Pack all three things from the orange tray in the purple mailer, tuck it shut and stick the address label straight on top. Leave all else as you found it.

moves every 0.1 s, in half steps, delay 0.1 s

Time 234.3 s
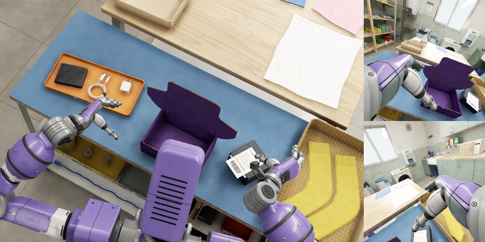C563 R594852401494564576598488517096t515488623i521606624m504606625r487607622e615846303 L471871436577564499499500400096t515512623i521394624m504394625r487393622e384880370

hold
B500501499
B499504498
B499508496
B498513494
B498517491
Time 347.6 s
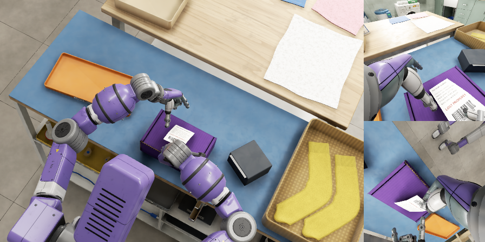C563 R519912435510551585463581455000t515541623i517550625m507544563r490543555e566883353 L526914462525589461437484424072t515512623i515394624m506456574r490460566e436890429

R500532500497502508500 L537530472
R502532500e504510496 L524538475
R500528500t506524489 L514540482
R498518500500500500500 L507536489
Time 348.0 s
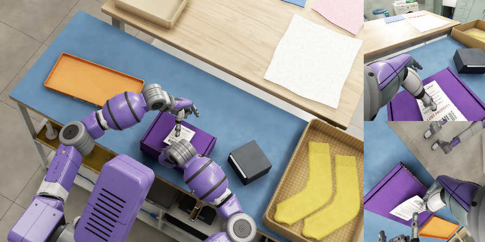C563 R520919435508554584458578454000t515541623i517550625m507544563r490543555e567886352 L533920457525589461436485424072t515512623i515394624m506456574r490460566e438894428

L502526496
R500500500 L500524500
L498522502
L500516500
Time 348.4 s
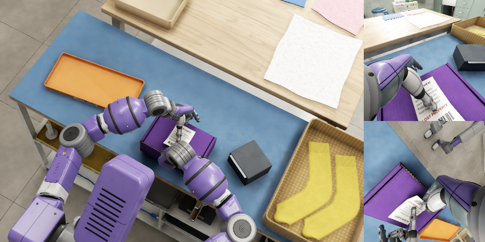C563 R519921435508554584458578453000t516541623i517550625m507544563r490543555e567887352 L533926456525589461437485424074t516515622i515394624m506456574r490460566e438896428

Lt498497501
Lt497495501
Lt497494502
Rt504519492i504480490
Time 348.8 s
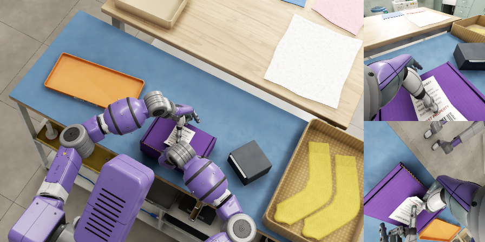C563 R519921435508554584458578453000t516540624i517550625m507544563r490543555e567887352 L533927456525588461437484424076t517516622i515394624m506456574r490460566e438897427

Rt501506498i501493497 Lt496493502
Rt500499500i500501500 Lt496492502
Rt500499500i500501500
Rt500498500i500502500 Lt496492502
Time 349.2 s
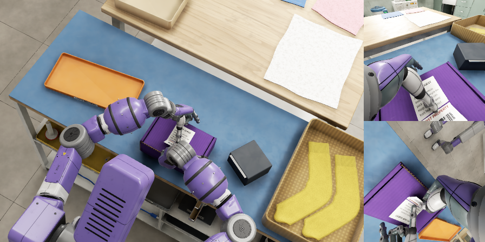C563 R519921435508554584458578453000t516539624i517551625m507545563r490543555e567887352 L533927455525588460437484424075t516515622i515394624m506456574r490460566e438897427

Rt500498500i500502500 Lt496491503
Rt500494500i499507500m500500502r500499502
Rt500495500i499509499m500499505r500499505 Lt496490503
Ri498509499m500499504r500499506
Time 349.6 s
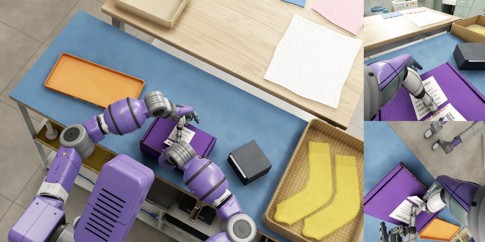C563 R519920435508554584458578454000t516535624i516556625m507544564r490543556e567887352 L533927455525588460437484424074t516514622i515394624m506456574r490460566e438897427

Ri498507499m500499507r500499505 Lt496490503
Ri498504500r500499505 Lt496489503
R495498494i499503501m500500505r500499504
R493496489t499499501r500499503
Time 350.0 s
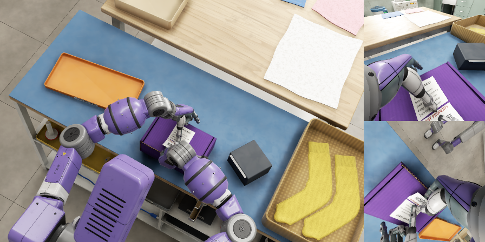C563 R520920435508554584458578454006t516533624i515564624m507543572r490541564e567887351 L533927455525588460437484424073t515514623i515394624m506456574r490460566e438897427

R490496485i499500501 Lt496489503
R490496483m499500501
R490498483i500498500
R490500481i500497500 Lt496489503
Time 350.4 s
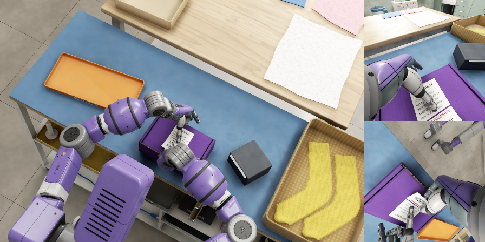C563 R518920433508554584458578454007t515532625i515565626m506543574r490540566e567886351 L533926455525588460437484424073t516513623i515394624m506456574r490460566e438897427

R488500479i500497499
R488500479i500497499
R485500473 Lt495488503
R483498470
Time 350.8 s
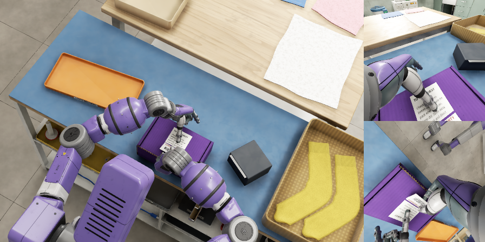C563 R516920429508554584458578454006t515532625i515562626m506543574r490540566e568886349 L533926455525588460437484424073t516513623i515394624m506456574r490460566e438896427

R488498477
Lt495488503
hold
R502502502
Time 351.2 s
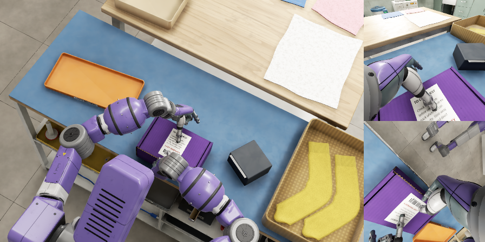C563 R513919425508554584458578454005t515532625i515561625m506543574r490540566e569886349 L533926455525588460437484424072t515512623i515394624m506456574r490460566e438896427

hold
hold
R502502502 Lt495489502
hold
R502502502
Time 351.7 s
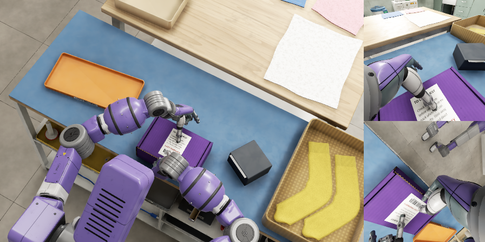C563 R514919425508554584458578454005t515532625i515561625m506543574r490540566e569886349 L533926455525588460437484424072t515512623i515394624m506456574r490460566e438896427

hold
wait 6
R530478481500496498500t500498499i499503500 L503490508
R562456461502492496500t500492499i499508500 L508474517t495488503
R577446452501490494500t500488500i499513500 L520474536t497492502
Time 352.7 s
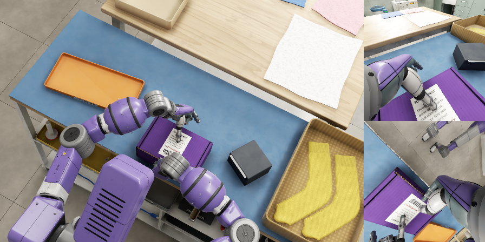C563 R518916422507554584460579453007t515531624i515562625m506543574r490540566e572885342 L533925457525588460437484424065t512506624i515394624m506456574r490460566e439895427

R575444452501490494500i500511500 L527488549t502504499
R574446454501490494500i500506500e526474427 L521512542t504509498
R573446452501490494500 L512526523t504510498
R571446452502492496500 L505524510
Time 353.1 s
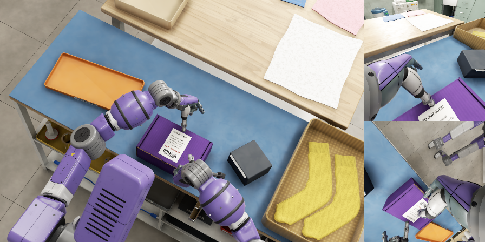C563 R536903411502552585468581451024t515520625i515574625m506543574r490540566e578880326 L538925465525589461436484424069t514510624i515394624m506456574r490460566e449892424

R568450457502492496500 L502514502
R543470473 L498502498
R515490490 L495488494504498498500
L491472489509494493500
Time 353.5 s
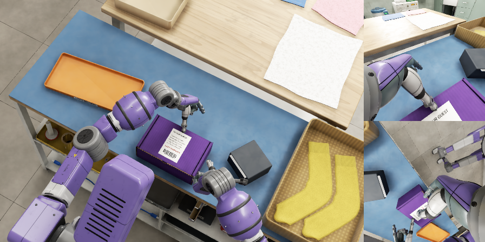C563 R545896404500551586471582451024t515520625i515574625m506543574r490540566e580879318 L538925465526589462437486424071t515512623i515394624m506456574r490460566e448892425

L482462478511492491500
R500500500 L469470459515492488500
L462486444517490488500
L459500438515490488500
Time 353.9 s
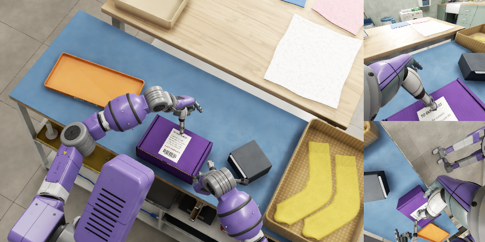C563 R545896404500551586471582451024t515520625i515574625m506543574r490540566e580879318 L533919459533590472441497420072t515512623i515394624m506456574r490460566e431895429

L464506442513492489500
L476516464509496493500
L490526485
L500522498
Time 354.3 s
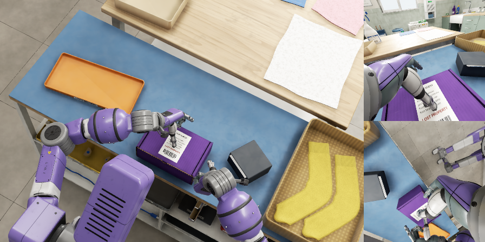C563 R545896404500552586471582451024t515520625i515574625m506543574r490540566e580879318 L527922450541590483445509417072t515512623i515394624m506456574r490460566e421899430

hold
hold
Lt498499500
hold
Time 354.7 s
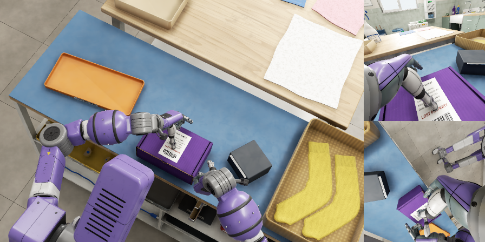C563 R545896404500552586471582451024t515520625i515574625m506543574r490540566e580879318 L527923450541589481445508417072t517513623i515394624m506456574r490460566e421900430

hold
Lt497499500
hold
L502496500
L500468500
L492442499500500498500
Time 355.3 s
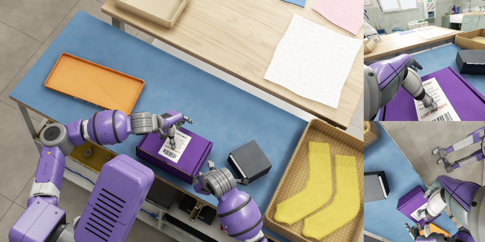C563 R545896404500552586471582451024t515520625i515574625m506543574r490540566e580879318 L527922450540590481445507417072t514512623i515394624m506456574r490460566e421898430

L471432495497500494500t501500500
L445442494493498493500
L421456490489498489500
L406466488487498487500
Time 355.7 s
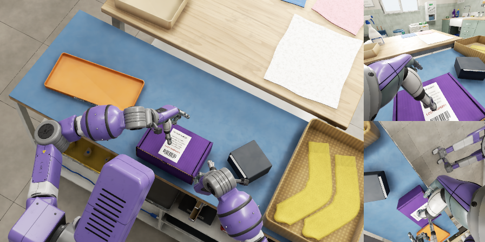C563 R545896404500552586471582451024t515520625i515574625m506543574r490540566e580879318 L519909448545587479446507416072t515512623i515394624m506456574r490460566e410895430

L402472486484498486500
L400472487484498486500
L400472487485498488500
L398470487485498488500
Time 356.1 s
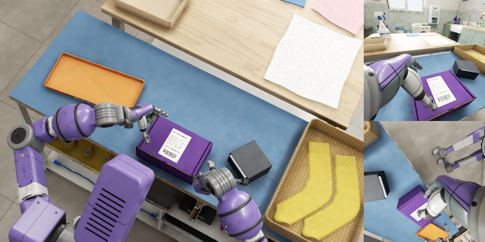C563 R545896404500552586471582451024t515520625i515574625m506543574r490540566e580879318 L499902445554579472449504414072t515512623i515394624m506456574r490460566e389895424

L398470487484498486500
L416476489487498487500
L455486493
hold
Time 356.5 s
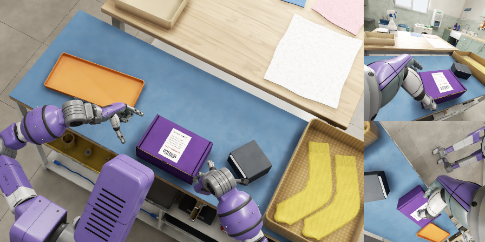C563 R545896404500551586471582451024t515520625i515574625m506543574r490540566e580879318 L480896442562571466451501413072t515512623i515394624m506456574r490460566e372893415

L500502502498502500500
hold
hold
hold
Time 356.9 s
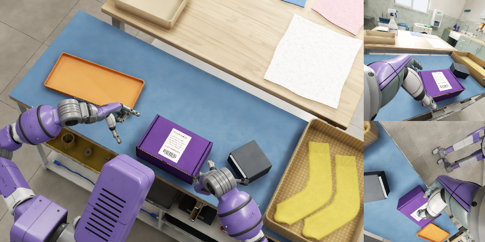C563 R545896404500552586471582451024t515520625i515574625m506543574r490540566e580879318 L479896442561571465450500413072t515512623i515394624m506456574r490460566e372893415

hold
hold
hold
hold
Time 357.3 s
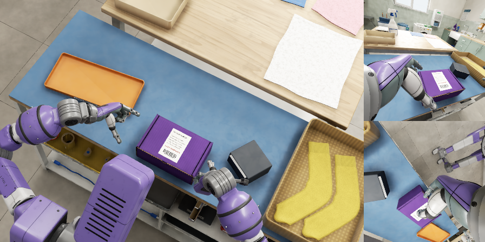C563 R545896404500552586471582451024t515520625i515574625m506543574r490540566e580879318 L479896442561571465450500413072t515512623i515394624m506456574r490460566e372893415

hold
hold
hold
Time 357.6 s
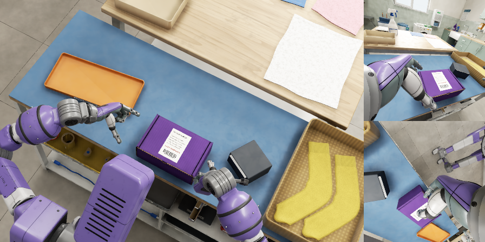C563 R545896404500552586471582451024t515520625i515574625m506543574r490540566e580879318 L479896442561571465450500413072t515512623i515394624m506456574r490460566e372893415

hold
hold
hold
hold
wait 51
done
